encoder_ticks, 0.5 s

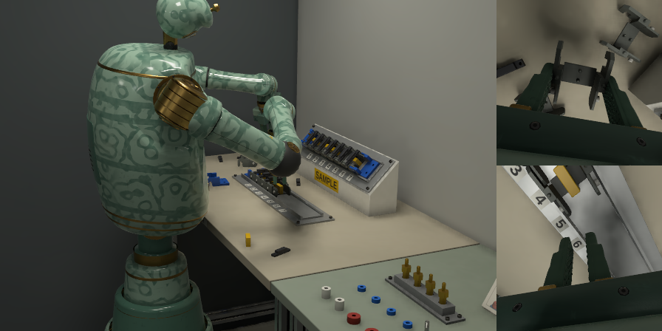R joints 63 -5 -73 89 103 -134 -126, 381 90 77, 2 1 -100, 98 -19 1, 17. L joints 50 76 -52 93 94 -89 -102, 463 533 87, 19 15 -97, 59 -80 -1, 57. Torso joints 355. Base. Camera -116 -1941 727, 19 94 -28, 98 -19 0
2760,1997,1220,3064,3224,524,613,17,2620,2916,1455,3103,3122,1032,892,57,355,0,0,2048

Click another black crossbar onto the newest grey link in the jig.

2789,2302,1161,3386,3291,595,1214,46,2697,2798,1363,3318,3147,756,1552,47,356,0,0,2048
